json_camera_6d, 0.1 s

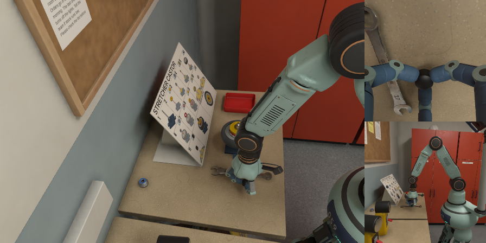R 208 207 957, 10 69 72, -76 52 -39, 16, tips 0 -17 132, 13 7 132, -14 8 132. Base. Camera 886, -11 -69 -71
{"arm": {"position": [0.208, 0.207, 0.957], "rotation": [0.644, 0.504, -0.575, -0.758, 0.521, -0.392], "gripper": 0.016, "thumb": [0.000, -0.017, 0.132], "index": [0.013, 0.007, 0.132], "middle": [-0.014, 0.008, 0.132]}, "base": [0.000, 0.000, 0.000]}

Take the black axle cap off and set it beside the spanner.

{"arm": {"position": [0.211, 0.231, 0.975], "rotation": [0.549, 0.561, -0.620, -0.830, 0.456, -0.322], "gripper": 0.002, "thumb": [0.000, -0.010, 0.128], "index": [0.002, 0.002, 0.123], "middle": [-0.002, 0.001, 0.123]}, "base": [0.000, 0.000, 0.000]}
